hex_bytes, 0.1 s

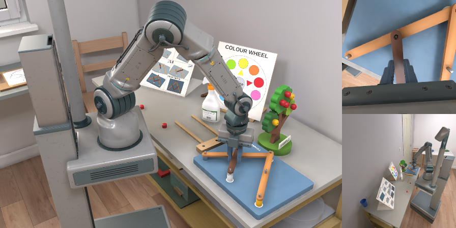R 189 780 982, 0 100 1, 93 0 -36, 20. Camera 852, -2 52 86, 100 4 0

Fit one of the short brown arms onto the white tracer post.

8047FD81A800800800FFF
